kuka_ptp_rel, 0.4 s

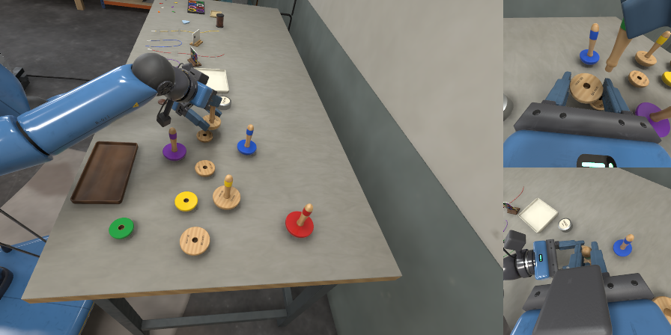R joints -46 54 51 15 -55 -19, 603 393 157, 37 70 -62, 88 -47 0, 17. L joints 42 13 95 58 -73 117, 593 429 57, 86 -32 -40, -36 -93 -2, 58. Torso joints 582. Camera 705 -186 558, 4 67 -74, 99 9 14

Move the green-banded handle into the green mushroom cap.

R: PTP_REL {A1 -0.04, A2 -0.17, A3 0.43, A4 -0.09, A5 -0.20, A6 0.10}
R: GRIP(0.0)
L: PTP_REL {A1 -0.91, A2 8.14, A3 -14.26, A4 1.49, A5 4.28, A6 -4.84}
L: GRIP(48.7)
